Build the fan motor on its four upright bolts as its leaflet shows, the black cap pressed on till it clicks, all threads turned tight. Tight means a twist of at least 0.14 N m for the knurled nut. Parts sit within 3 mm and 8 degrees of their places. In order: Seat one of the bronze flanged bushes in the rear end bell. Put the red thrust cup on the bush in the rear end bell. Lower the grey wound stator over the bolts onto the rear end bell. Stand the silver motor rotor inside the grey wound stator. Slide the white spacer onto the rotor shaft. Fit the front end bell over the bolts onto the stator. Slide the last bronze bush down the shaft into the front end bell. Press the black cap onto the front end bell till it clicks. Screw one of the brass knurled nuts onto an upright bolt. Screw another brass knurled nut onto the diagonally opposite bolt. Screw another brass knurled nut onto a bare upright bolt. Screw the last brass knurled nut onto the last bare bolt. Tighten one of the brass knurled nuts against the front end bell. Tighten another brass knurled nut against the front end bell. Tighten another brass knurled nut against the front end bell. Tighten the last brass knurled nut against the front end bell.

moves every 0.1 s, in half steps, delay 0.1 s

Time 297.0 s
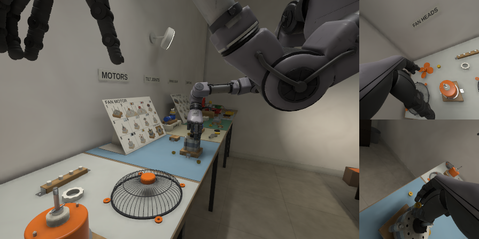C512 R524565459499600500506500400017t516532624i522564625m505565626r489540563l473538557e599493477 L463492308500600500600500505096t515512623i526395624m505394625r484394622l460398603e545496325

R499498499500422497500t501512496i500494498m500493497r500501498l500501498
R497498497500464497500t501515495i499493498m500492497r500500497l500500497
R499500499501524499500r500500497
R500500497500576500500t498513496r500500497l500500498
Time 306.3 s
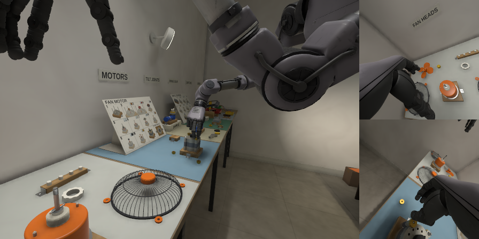C512 R524561448499600500468500405030t516525624i522569625m505570625r489540564l473538559e606489480 L463492308500600500600500505096t515512623i526395624m505394625r484394622l460398603e545496325

R499576475500486500500r500500501
R501556484501492499500l500500501
R501532493501496499500
R500512497
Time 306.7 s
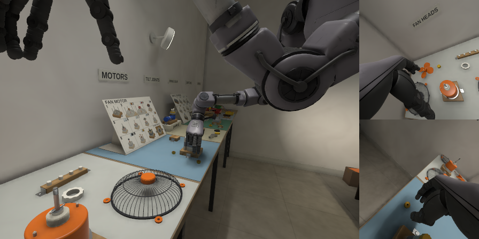C512 R523576442500600499479499402032t515523625i523570625m505570625r489540566l473538559e603507463 L463492308500600500600500505096t515512623i526395624m505394625r484394622l460398603e545496325

hold
hold
R501502499
R507512493501500501500
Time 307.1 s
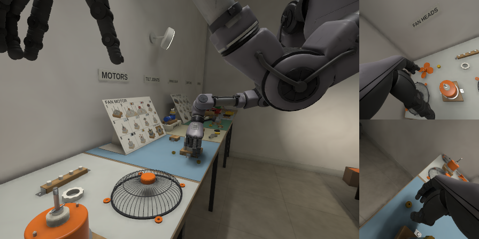C512 R523578441500600500480500402032t515523625i523570625m505570625r489540566l473538560e602509461 L463492308500600500600500505096t515512623i526395624m505394625r484394622l460398603e545496325

R513524485
R513530482
R508530488t500503499i500499500m500498500
R503528497i500500501m500499500
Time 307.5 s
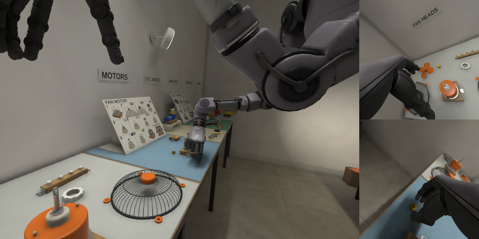C512 R526583438500600500480500402032t515523625i523570625m505570625r489540566l473538560e604511458 L463492308500600500600500505096t515512623i526395624m505394625r484394622l460398603e545496325

R500524500t500507499i500498500m500498500r500500499l500500499
R500514500t499500500i500499500r500500501l500499500
Rt499500500i500497499r500500501
Rt500504499i500495499m500496499r500500499l500500499
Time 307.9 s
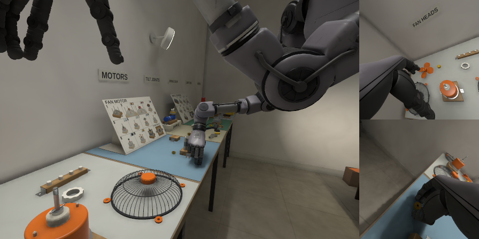C512 R526587438500600500480500402025t515528624i522569625m505569625r489540566l473538559e603513454 L463492308500600500600500505096t515512623i526395624m505394625r484394622l460398603e545496325

R500500500t500501500i500497500m500497500r500500499l500501500
Rt500503500i500497500m500495500
Rt500501501i500497501m500496501r500500501l500500501
Rt500502500i500496500m500495500
